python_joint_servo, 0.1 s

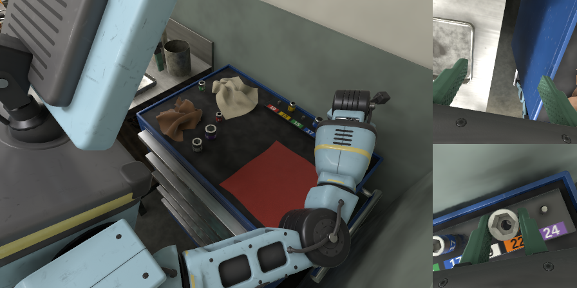R joints 102 29 -59 61 50 -78 34, 750 -302 211, 56 -8 -83, -15 -99 0, 32. L joints 111 59 -69 98 89 -106 36, 507 361 243, 5 0 -100, -4 -100 0, 88. Torso joints 435. Base. Camera 117 -381 761, 44 45 -78, 73 -69 1
right.servo_j([1.782, 0.511, -1.034, 1.072, 0.866, -1.361, 0.592])
right.gripper.move(0.032)
left.servo_j([1.936, 1.028, -1.211, 1.711, 1.562, -1.850, 0.636])
left.gripper.move(0.088)
torso.move(0.435)
base.move(0.000, 0.000, 0.000)

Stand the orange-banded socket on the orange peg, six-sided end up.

right.servo_j([1.779, 0.502, -1.034, 1.039, 0.862, -1.339, 0.574])
right.gripper.move(0.000)
